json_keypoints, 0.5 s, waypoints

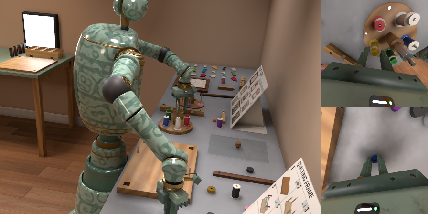R 149 -684 17, -1 -1 -100, 38 -92 0, 18. L 390 65 85, 0 1 -100, -99 -17 0, 33. Base. Camera -117 -1552 778, 22 90 -38, 98 -21 6
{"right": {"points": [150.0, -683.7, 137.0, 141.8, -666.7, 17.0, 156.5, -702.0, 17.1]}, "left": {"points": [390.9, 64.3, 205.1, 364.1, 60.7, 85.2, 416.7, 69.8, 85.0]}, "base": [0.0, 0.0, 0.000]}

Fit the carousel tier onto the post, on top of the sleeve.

{"right": {"points": [157.6, -672.5, 222.9, 148.9, -657.1, 103.0, 163.5, -687.8, 102.8]}, "left": {"points": [421.3, 120.4, 233.9, 390.5, 122.4, 114.0, 451.9, 120.3, 113.9]}, "base": [0.0, -0.3, 0.000]}
